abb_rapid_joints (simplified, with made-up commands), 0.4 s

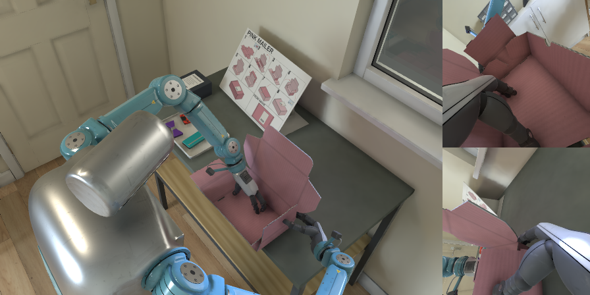R joints 59 43 -75 64 -24 53 -167, 532 -143 88, -33 94 7, 77 31 -55, 96, tips 17 -5 123, 21 104 125, 4 107 125. L joints 109 12 -145 86 6 13 88, 492 30 14, 2 -2 -100, -16 99 -2, 96, tips 15 10 123, 21 -103 125, 3 -109 124. Torso joints 284. Base. Camera -59 -551 1173, 41 54 -74, 79 -61 0
T_ROB_R: MoveAbsJ [59.5,43.2,-75.2,64.1,-23.5,53.1,-166.8], v10, fine, tool0;
T_ROB_R: g_MoveTo 95.6;
T_ROB_R: Set_thumb [16.9,-5.3,123.2];
T_ROB_R: Set_index [21.2,103.9,124.9];
T_ROB_R: Set_middle [4.0,106.6,124.7];
T_ROB_L: MoveAbsJ [108.7,11.6,-144.7,85.9,5.9,13.1,88.1], v10, fine, tool0;
T_ROB_L: g_MoveTo 96.0;
T_ROB_L: Set_thumb [15.0,9.8,123.4];
T_ROB_L: Set_index [21.1,-102.6,125.3];
T_ROB_L: Set_middle [3.1,-109.5,123.6];
Set_torso [284.3];
Set_base [0.0,0.0,0.0];

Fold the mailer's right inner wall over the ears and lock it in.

T_ROB_R: MoveAbsJ [59.1,43.9,-74.9,65.7,-23.5,52.5,-166.9], v20, fine, tool0;
T_ROB_R: g_MoveTo 94.2;
T_ROB_R: Set_thumb [16.6,-5.3,123.3];
T_ROB_R: Set_index [21.2,104.3,125.1];
T_ROB_R: Set_middle [4.1,102.9,125.2];
T_ROB_L: MoveAbsJ [107.3,11.5,-145.1,85.0,5.6,13.4,87.8], v20, fine, tool0;
T_ROB_L: Set_thumb [14.9,9.2,124.7];
T_ROB_L: Set_index [21.1,-103.2,125.2];
T_ROB_L: Set_middle [4.1,-103.5,125.3];
Set_base [0.0,-0.1,0.0];
